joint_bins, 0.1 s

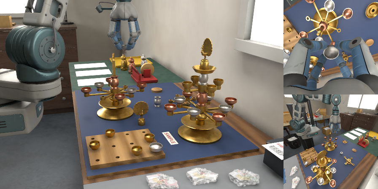R joints 36 -79 19 83 1 79 21, 494 177 290, 0 -1 -100, 94 34 0, 35, tips 0 -25 158, 26 0 158, 0 29 158, -27 0 157. Torso joints 586. Base. Camera 270 -872 460, 25 91 -33, 96 -27 0

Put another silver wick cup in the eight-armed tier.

124 128 136 130 129 119 134 32 128 128 128 128 128 128 128 128 128 128 128 128 128 128 128 128
